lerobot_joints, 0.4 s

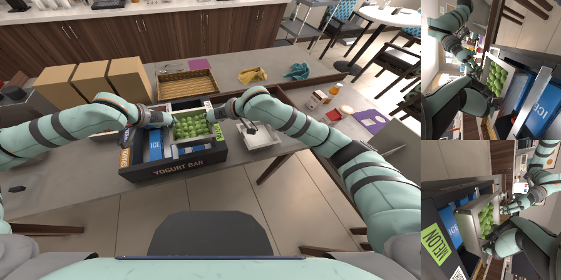R joints 54 40 -45 113 75 -65 -27, 492 -5 210, 64 15 -75, -22 98 1, 0, tips 13 32 104, 18 42 106, 1 43 105. L joints 50 69 -45 130 75 -62 2, 457 156 212, 50 11 -86, -21 98 0, 0, tips 14 -35 104, 20 -45 105, 7 -45 104. Torso joints 264. Base. Head 0 50. Camera 124 0 607, 56 0 -83, 0 -100 0
{"right_j1.pos": 54.4, "right_j2.pos": 39.7, "right_j3.pos": -45.4, "right_j4.pos": 113.2, "right_j5.pos": 75.3, "right_j6.pos": -64.9, "right_j7.pos": -27.4, "right_grip.pos": 0, "right_thumb_x.pos": 13.0, "right_thumb_y.pos": 32.2, "right_thumb_z.pos": 104.2, "right_index_x.pos": 18.1, "right_index_y.pos": 42.4, "right_index_z.pos": 105.6, "right_middle_x.pos": 1.1, "right_middle_y.pos": 42.8, "right_middle_z.pos": 105.0, "left_j1.pos": 49.8, "left_j2.pos": 68.7, "left_j3.pos": -45.1, "left_j4.pos": 129.7, "left_j5.pos": 74.7, "left_j6.pos": -62.3, "left_j7.pos": 2.2, "left_grip.pos": 0, "left_thumb_x.pos": 14.2, "left_thumb_y.pos": -35.0, "left_thumb_z.pos": 103.8, "left_index_x.pos": 19.9, "left_index_y.pos": -45.5, "left_index_z.pos": 105.2, "left_middle_x.pos": 7.2, "left_middle_y.pos": -45.5, "left_middle_z.pos": 104.4, "t1.pos": 263.8, "forward.pos": 0.0, "left.pos": 0.0, "turn_left.pos": 0.0, "pan.pos": 0.0, "tilt.pos": 50.1}

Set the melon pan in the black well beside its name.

{"right_j1.pos": 53.7, "right_j2.pos": 40.4, "right_j3.pos": -45.7, "right_j4.pos": 112.9, "right_j5.pos": 76.2, "right_j6.pos": -64.0, "right_j7.pos": -30.0, "right_grip.pos": 0, "right_thumb_x.pos": 16.3, "right_thumb_y.pos": 62.5, "right_thumb_z.pos": 87.2, "right_index_x.pos": 15.0, "right_index_y.pos": 21.6, "right_index_z.pos": 94.7, "right_middle_x.pos": 4.8, "right_middle_y.pos": 31.9, "right_middle_z.pos": 98.9, "left_j1.pos": 48.9, "left_j2.pos": 67.4, "left_j3.pos": -45.7, "left_j4.pos": 130.6, "left_j5.pos": 71.4, "left_j6.pos": -63.5, "left_j7.pos": 5.4, "left_grip.pos": 0, "left_thumb_x.pos": 17.2, "left_thumb_y.pos": -63.0, "left_thumb_z.pos": 88.8, "left_index_x.pos": 15.9, "left_index_y.pos": -29.5, "left_index_z.pos": 97.2, "left_middle_x.pos": 3.6, "left_middle_y.pos": -31.4, "left_middle_z.pos": 96.0, "t1.pos": 264.2, "forward.pos": 0.0, "left.pos": 0.0, "turn_left.pos": 0.0, "pan.pos": -0.1, "tilt.pos": 50.0}
